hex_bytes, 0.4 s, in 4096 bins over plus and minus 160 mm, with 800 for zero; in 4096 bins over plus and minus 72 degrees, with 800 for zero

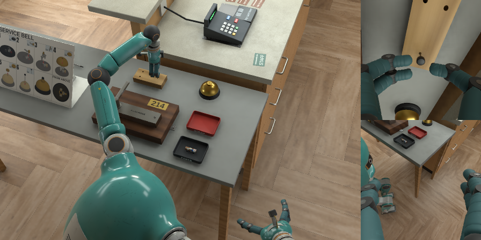R 199 1249 599, -19 56 81, 95 -11 30, 126, tips 0 -75 146, 12 74 147, -12 74 147. L -179 1447 1431, 0 100 0, 15 0 99, 24, tips 0 21 129, 12 -20 130, -12 -20 130. Base. Camera 1520, -4 79 62, 100 5 0

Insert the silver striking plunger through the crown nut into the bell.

800800800800800800000800800800800800800800800800810804827800800800CE2800800800800800800800800800800800800
